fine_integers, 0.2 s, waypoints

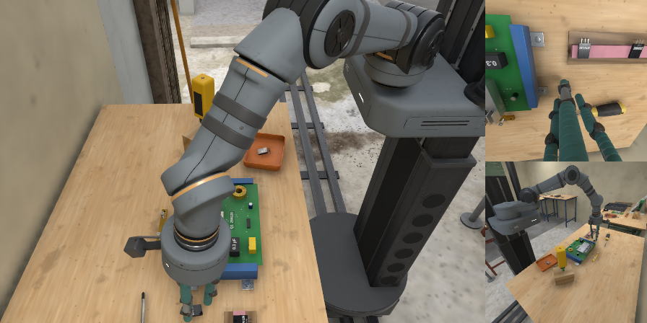R 503 446 42, 12 4 -99, -68 73 -5, 36. Base. Camera 418 735 657, -1 -73 -69, -100 2 0
50332,44648,4213,-11115,28076,-142,3618,0,0,0

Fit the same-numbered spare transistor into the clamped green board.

50234,44749,2713,-11379,28005,-248,3620,1,4,0
